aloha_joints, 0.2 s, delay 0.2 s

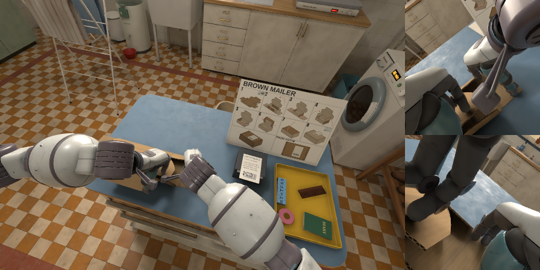R joints 69 53 -62 121 34 -67 50, 649 -152 21, 1 1 -100, 96 27 1, 97, tips 21 -2 153, 30 114 155, 5 116 153. L joints 78 26 -67 126 35 -103 70, 551 -59 103, -15 0 -99, -98 16 15, 28, tips 24 -25 134, 24 -92 135, 9 -55 92. Torso joints 450. Base. Camera 309 -257 730, 60 12 -79, 26 -97 5
[1.360, 0.458, -1.166, 2.196, 0.617, -1.794, 1.224, 0.24, 0.024, -0.025, 0.134, 0.024, -0.092, 0.135, 0.009, -0.055, 0.092, 1.206, 0.922, -1.085, 2.104, 0.590, -1.167, 0.869, 0.82, 0.021, -0.002, 0.153, 0.030, 0.114, 0.155, 0.005, 0.116, 0.153, 0.450, 0.000, 0.000, 0.000]

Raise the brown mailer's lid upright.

[1.343, 0.460, -1.179, 2.195, 0.600, -1.784, 1.227, 0.23, 0.024, -0.024, 0.134, 0.024, -0.091, 0.134, 0.009, -0.055, 0.093, 1.200, 0.915, -1.096, 2.080, 0.597, -1.157, 0.857, 0.79, 0.022, 0.002, 0.153, 0.030, 0.115, 0.155, 0.005, 0.116, 0.154, 0.449, 0.000, 0.000, 0.000]
